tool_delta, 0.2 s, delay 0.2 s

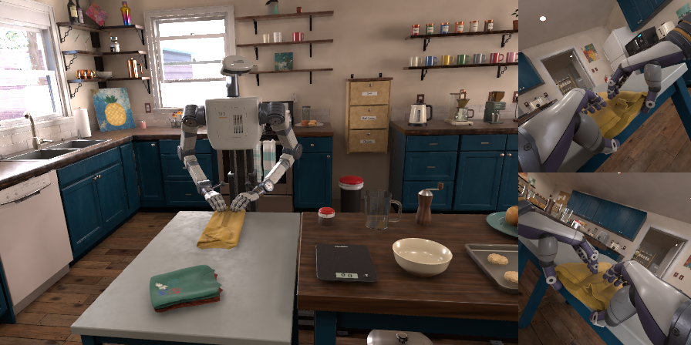R -217 673 1702, 39 77 -51, 25 -62 -75, 70, tips 15 6 125, 21 91 126, 5 91 125, -13 89 122, -28 92 108. L -143 676 1700, -50 77 -39, 42 61 67, 70, tips 15 -6 125, 21 -91 126, 4 -91 125, -13 -91 121, -27 -90 109. Base. Camera 1481, -1 27 96, 100 4 0

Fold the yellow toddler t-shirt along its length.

R504502490500500500457t501529496i500482499m500487499r500492500l500490501 L505497488500500500488t500497500i500507500m500506500r500507500l500503500
